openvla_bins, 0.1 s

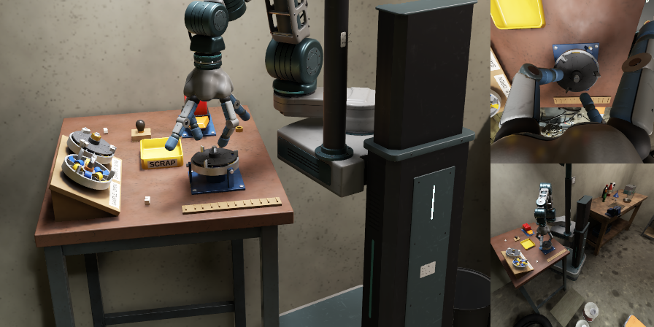R -78 -60 1657, 1 93 37, 77 23 -59, 51, tips 0 -35 157, 124 0 138, 0 35 157, -124 0 138. Base. Camera 714, -3 -92 -40

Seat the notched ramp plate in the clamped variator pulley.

122 125 122 122 137 135 81 128 128 128 128 128 128 128 128 128 128 128 128 128 128 128
